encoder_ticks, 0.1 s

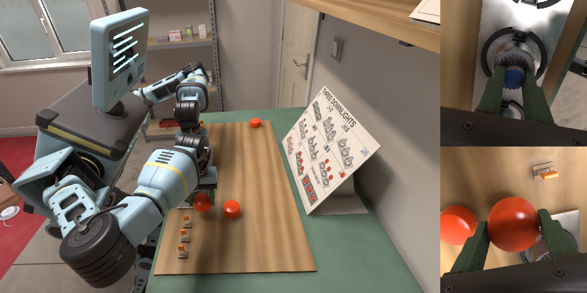R joints 143 50 -96 121 104 -91 -20, 438 -211 78, 0 -1 -100, -100 0 0, 56. L joints 143 14 -93 110 -72 86 5, 399 -2 84, 0 1 -100, -100 0 0, 22. Torso joints 288. Base. Camera 552 -723 643, -6 82 -57, 100 2 -8
3673,2619,956,3426,3233,1009,1823,56,3679,2210,990,3302,1228,3024,2100,22,288,0,0,2048

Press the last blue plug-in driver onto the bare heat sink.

3673,2619,956,3426,3233,1009,1823,47,3679,2211,990,3302,1228,3025,2100,0,288,0,0,2048
